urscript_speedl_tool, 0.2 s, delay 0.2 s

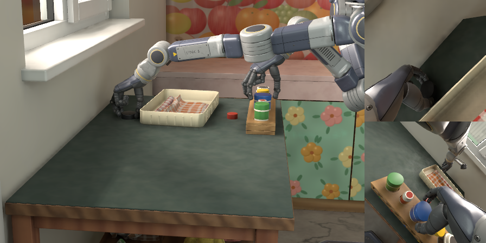R 252 416 1853, 0 100 0, -99 0 -13, 65, tips 15 6 124, 24 86 125, 6 86 125, -10 41 61, -22 39 56. L -171 481 1880, -5 100 2, 91 5 -41, 43, tips 15 -16 124, 24 -74 125, 6 -74 125, -10 -40 63, -20 -39 57. Base. Camera 1278, 0 26 97, 100 0 0

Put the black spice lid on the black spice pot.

speedl(in_tool([0.000, 0.000, 0.000, 0.00, 0.00, 0.00]), a=5) # right
rq_move(84) # right
set_thumb([0.000, 0.000, 0.000]) # right
set_index([0.000, 0.000, 0.000]) # right
set_middle([0.000, 0.000, 0.000]) # right
set_ring([0.000, -0.001, 0.005]) # right
set_little([0.004, 0.000, 0.007]) # right
speedl(in_tool([0.000, 0.000, 0.000, 0.00, 0.00, 0.00]), a=5) # left
rq_move(185) # left
set_thumb([0.005, -0.060, -0.025]) # left
set_index([-0.002, 0.030, -0.010]) # left
set_middle([0.000, 0.027, -0.010]) # left
set_ring([0.000, 0.000, -0.006]) # left
set_little([-0.002, -0.001, -0.007]) # left
set_base([0.000, 0.000, 0.00])
